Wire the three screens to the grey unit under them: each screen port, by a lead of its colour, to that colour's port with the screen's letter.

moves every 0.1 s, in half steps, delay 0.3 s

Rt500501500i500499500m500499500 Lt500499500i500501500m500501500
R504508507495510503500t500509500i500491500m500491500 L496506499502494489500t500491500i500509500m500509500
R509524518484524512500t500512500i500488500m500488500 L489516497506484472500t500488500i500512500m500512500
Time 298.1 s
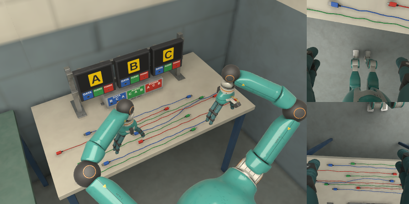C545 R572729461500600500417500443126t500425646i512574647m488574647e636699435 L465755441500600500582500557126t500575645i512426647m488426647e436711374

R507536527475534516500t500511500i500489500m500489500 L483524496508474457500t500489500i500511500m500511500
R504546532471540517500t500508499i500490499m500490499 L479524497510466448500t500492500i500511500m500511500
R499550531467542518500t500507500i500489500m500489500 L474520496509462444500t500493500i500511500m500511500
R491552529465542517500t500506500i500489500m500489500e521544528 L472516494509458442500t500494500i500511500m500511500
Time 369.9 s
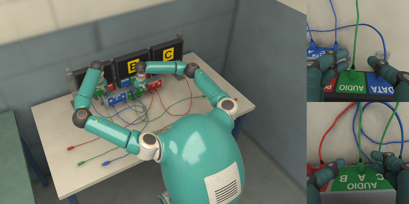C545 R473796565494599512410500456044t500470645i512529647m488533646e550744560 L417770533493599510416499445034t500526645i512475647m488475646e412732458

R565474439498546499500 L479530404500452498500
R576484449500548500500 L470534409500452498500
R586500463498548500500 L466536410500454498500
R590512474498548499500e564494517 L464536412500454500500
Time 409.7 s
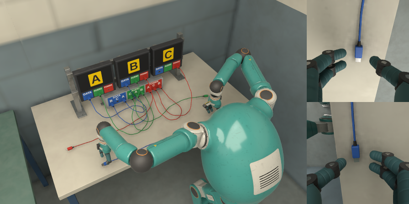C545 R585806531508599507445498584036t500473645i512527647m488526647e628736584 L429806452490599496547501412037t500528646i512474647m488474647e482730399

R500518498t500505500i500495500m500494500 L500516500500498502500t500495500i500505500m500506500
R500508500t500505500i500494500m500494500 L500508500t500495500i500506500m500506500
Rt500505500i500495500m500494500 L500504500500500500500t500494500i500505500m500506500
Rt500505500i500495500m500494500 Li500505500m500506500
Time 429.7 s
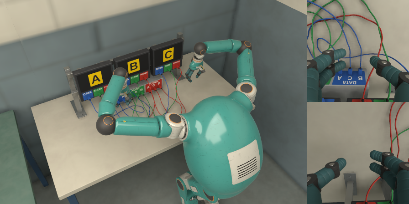C545 R560775581494599510413500451039t500471646i512528647m488528647e631731597 L450775523494599510412499453040t500529645i512472647m488472647e441730446

hold
R500500502
hold
R500500500 L500500500
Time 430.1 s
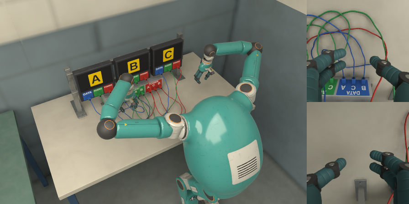C545 R571778580494599510412499452039t500471646i512528647m488528647e646732593 L456778518494599510412500453040t500529645i512472647m488472646e443730440

hold
hold
hold
hold
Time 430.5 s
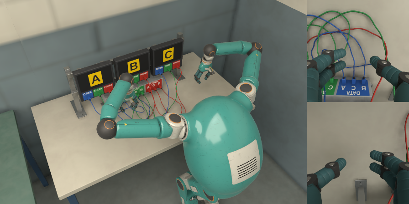C545 R571778580494599509412500452039t500471646i512528647m488528647e646732593 L456778518495599509412500453040t500529645i512472647m488472647e443730441

hold
hold
hold
hold
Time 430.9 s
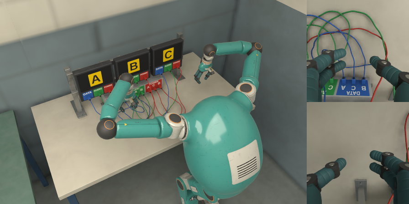C545 R571778580494599510412500452039t500471646i512528647m488528647e646732593 L456778518495599509412500453040t500529645i512472647m488472647e443730441

done
